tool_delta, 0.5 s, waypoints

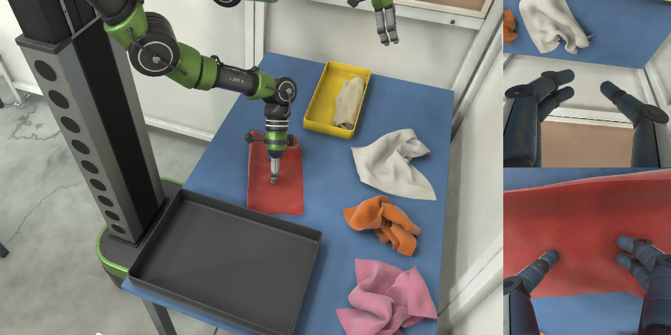R 64 875 758, 0 100 2, 5 -2 100, 70, tips 0 -44 145, 12 43 147, -12 43 147. L 362 560 943, 39 91 -16, 33 2 94, 31, tips 0 25 145, 12 -23 147, -12 -23 146. Base. Camera 892, 0 75 66, 100 0 0

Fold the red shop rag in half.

R501499502500500500463t500518500i500482500m500482500 L500500500500500500501t500500500i500500500m500499500 B500500500
